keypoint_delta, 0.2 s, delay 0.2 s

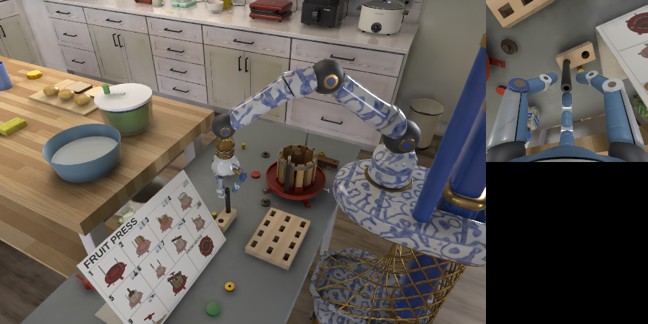R -64 788 873, -1 100 -1, -99 -1 -17, 35, tips 0 -25 146, 22 12 146, -22 13 146. Base. Camera 1703, -1 61 79, 100 1 0

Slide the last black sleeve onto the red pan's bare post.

R500500500492500498509500501t500505500i496498500m503498500 B500500500
